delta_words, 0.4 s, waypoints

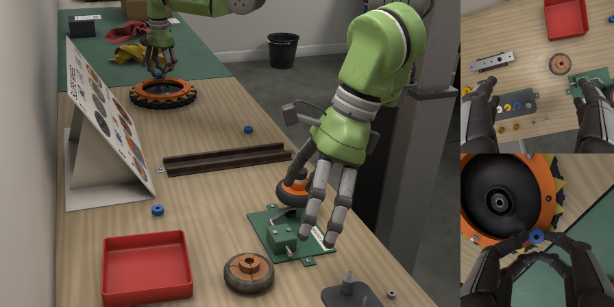R -223 563 1597, 0 100 0, -86 0 52, 19, tips 18 -18 146, 18 17 146, -18 7 142, -18 -4 142. L 118 407 590, -31 95 -8, -2 8 100, 126, tips 18 74 147, 18 -74 147, -18 -74 147, -18 74 147. Base. Camera 1438, 1 48 88, 100 -1 0

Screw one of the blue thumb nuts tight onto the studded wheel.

R right 4 up 1 near 3 cw 15 open 3t500499500i500502500m500502500r500497500 L right 0 tipaway 0 B500500500
